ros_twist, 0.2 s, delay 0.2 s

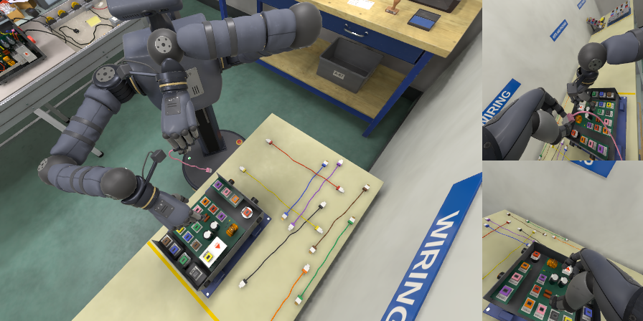R 557 -73 227, -14 24 -96, 86 51 0, 40, tips 15 9 125, 15 84 125, 6 44 74, -10 40 66, -22 39 59. L 448 -28 389, 19 -1 -98, -95 25 -18, 5, tips 15 -32 124, 16 -58 125, 7 -45 62, -10 -43 56, -22 -42 50. Base. Camera 762 62 862, -44 6 -90, 30 95 -8

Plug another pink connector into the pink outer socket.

right_twist: {linear: {x: 0.000, y: 0.000, z: 0.000}, angular: {x: 0.00, y: 0.00, z: 0.00}}
right_gripper: {position: 0.039}
right_thumb: {thumb_x: 0.000, thumb_y: 0.000, thumb_z: 0.000}
right_index: {index_x: 0.000, index_y: 0.000, index_z: 0.000}
right_middle: {middle_x: 0.000, middle_y: 0.000, middle_z: 0.000}
right_ring: {ring_x: 0.000, ring_y: 0.000, ring_z: 0.000}
right_little: {little_x: 0.000, little_y: 0.000, little_z: 0.000}
left_twist: {linear: {x: 0.045, y: 0.052, z: 0.171}, angular: {x: -0.06, y: -0.10, z: -0.39}}
left_gripper: {position: 0.000}
left_thumb: {thumb_x: 0.000, thumb_y: 0.000, thumb_z: 0.000}
left_index: {index_x: 0.000, index_y: 0.000, index_z: 0.000}
left_middle: {middle_x: 0.000, middle_y: 0.000, middle_z: 0.000}
left_ring: {ring_x: 0.000, ring_y: 0.000, ring_z: 0.000}
left_little: {little_x: 0.000, little_y: 0.000, little_z: 0.000}
cmd_vel: {linear: {x: 0.000, y: 0.000}, angular: {z: 0.00}}
